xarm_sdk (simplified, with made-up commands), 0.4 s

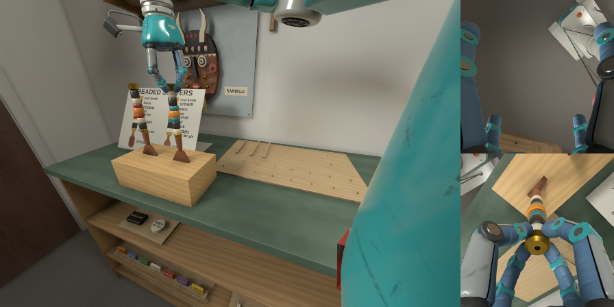R 508 -275 1087, 0 -1 -100, 32 -95 1, 18, tips 0 -15 122, 15 0 123, 0 16 122, -16 0 122. L 455 160 1274, 0 0 -100, 0 -100 0, 126, tips 0 73 123, 73 0 123, 0 -73 123, -73 0 123. Base. Head -49 26. Camera 138 -69 1105, 59 -68 -44, -75 -66 0
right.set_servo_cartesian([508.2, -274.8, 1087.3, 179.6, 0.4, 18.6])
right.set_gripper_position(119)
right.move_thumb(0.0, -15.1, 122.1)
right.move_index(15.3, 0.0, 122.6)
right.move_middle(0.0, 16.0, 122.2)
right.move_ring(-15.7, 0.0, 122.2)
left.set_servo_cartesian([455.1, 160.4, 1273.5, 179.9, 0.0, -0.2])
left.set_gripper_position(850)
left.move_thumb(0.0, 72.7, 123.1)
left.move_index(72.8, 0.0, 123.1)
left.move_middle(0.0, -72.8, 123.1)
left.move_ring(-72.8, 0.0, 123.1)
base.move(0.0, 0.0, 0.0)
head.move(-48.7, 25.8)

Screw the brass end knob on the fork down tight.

right.set_servo_cartesian([508.1, -274.9, 1088.8, 179.3, -0.2, -31.6])
right.set_gripper_position(18)
right.move_thumb(0.0, -2.5, 115.3)
right.move_index(-4.6, 0.0, 111.7)
right.move_middle(0.0, -2.8, 111.4)
right.move_ring(3.8, 0.0, 110.6)
left.set_servo_cartesian([454.5, 160.5, 1273.8, 179.9, -0.1, -0.2])
base.move(0.1, -0.1, 0.0)
